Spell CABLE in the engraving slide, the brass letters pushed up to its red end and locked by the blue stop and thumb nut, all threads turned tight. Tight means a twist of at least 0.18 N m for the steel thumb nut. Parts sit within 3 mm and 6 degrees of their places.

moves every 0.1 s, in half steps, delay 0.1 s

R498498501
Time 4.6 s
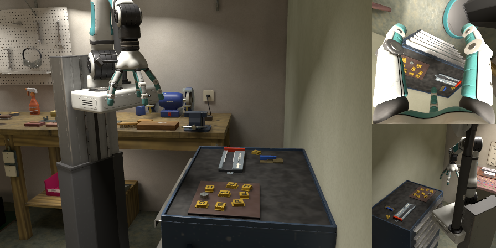C513 R457542534500600500565500576158t500410647i585472647m553573647r447573647l415472647e419431616

Ri502499499l498499499
Ri510497495l490497495
Ri519494490l481494490
Ri518494489l482494489
Ri517495487l483495487
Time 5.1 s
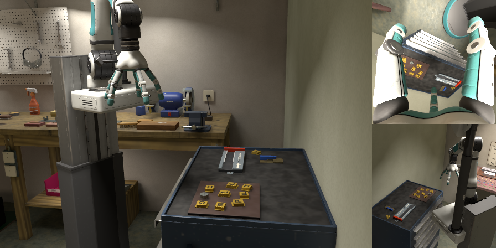C513 R457542534500600500565500576158t500410647i603466638m553573647r447573647l397466638e419431616

hold
Ri509497492l491497492
hold
R498500501i504498496l496498496
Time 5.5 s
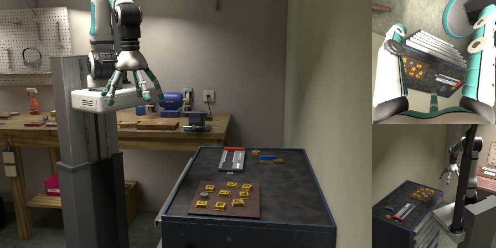C513 R457542534500600500565500576158t500410647i611464631m553573647r447573647l389464631e419431616

R506502500t500504500m498497500r502497500
R518508498t500507500m496494500r504494500
R544518491t500510500i501500499m494492500r506492500l499500499
R572528488t500510500m494492500r506492500
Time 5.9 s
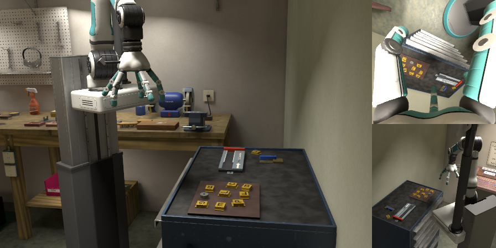C513 R460543534500600500565500576152t500416647i612463630m549568647r451568647l388463630e420432615

R592536485t500508500m494492500r506492500
R602540484t500506500m494492500r506492500
R606542483t500505500m494491500r506491500
R606542483t500506500m494491500r506491500
